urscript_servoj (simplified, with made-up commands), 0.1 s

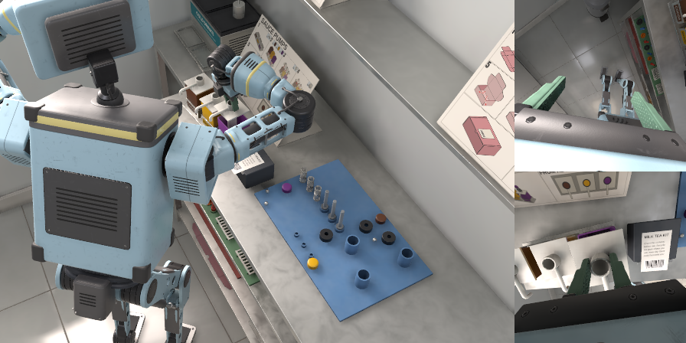R joints 117 49 -85 115 -96 98 108, 476 -235 203, 12 -11 -99, -67 -74 0, 31. L joints 139 53 -70 118 123 -115 75, 357 243 408, 0 0 -100, 0 -100 0, 110. Torso joints 413. Base. Camera -948 -633 1578, 64 14 -76, 22 -97 1
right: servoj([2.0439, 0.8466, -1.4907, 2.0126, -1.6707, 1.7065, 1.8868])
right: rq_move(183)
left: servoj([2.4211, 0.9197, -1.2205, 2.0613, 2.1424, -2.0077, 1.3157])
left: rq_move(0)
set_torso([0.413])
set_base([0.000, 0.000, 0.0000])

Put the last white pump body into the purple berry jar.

right: servoj([2.0047, 0.8500, -1.5068, 2.0209, -1.7132, 1.6750, 1.8922])
right: rq_move(255)
left: servoj([2.4213, 0.9205, -1.2203, 2.0626, 2.1432, -2.0075, 1.3166])
